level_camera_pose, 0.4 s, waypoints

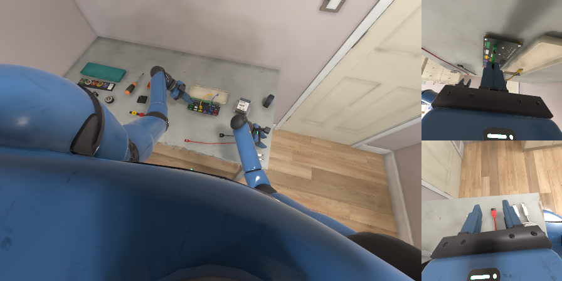R 281 740 311, 70 71 -11, -15 0 -99, 47. L -121 732 570, 65 74 -17, 26 -1 97, 4. Camera 797, 0 92 39, 100 0 0
R570685328570571489485500401047 L470683393565574483526499597004

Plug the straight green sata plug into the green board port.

L470683393564575483526499597000
